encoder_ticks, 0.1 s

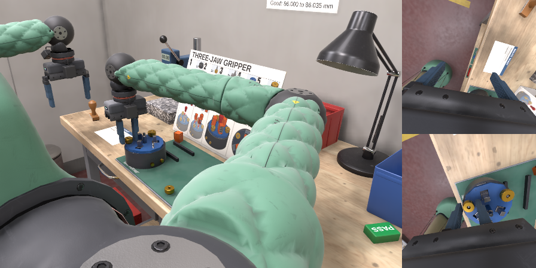R joints 85 -11 -87 84 -96 94 22, 597 400 83, -1 -1 -100, 95 -30 -1, 31. L joints 76 92 -68 116 93 -96 -77, 564 628 169, 1 0 -100, 98 -19 1, 105. Torso joints 665. Camera 11 -320 508, 72 55 -41, 61 -80 0
3013,1927,1063,3008,961,3115,2298,31,2914,3099,1269,3366,3108,954,1172,105,665

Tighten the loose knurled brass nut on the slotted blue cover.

3020,1927,1055,3008,967,3109,1976,31,2914,3100,1269,3366,3108,954,1171,105,665
